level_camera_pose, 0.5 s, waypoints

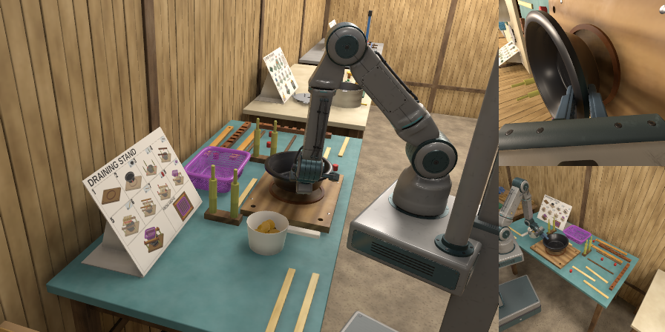R 201 658 1276, 4 61 79, -2 79 -61, 18. Base. Camera 771, 2 43 90, 100 -4 0
R550664569504561579498579439018 B500500500

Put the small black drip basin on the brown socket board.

R550670569503561579496579439015
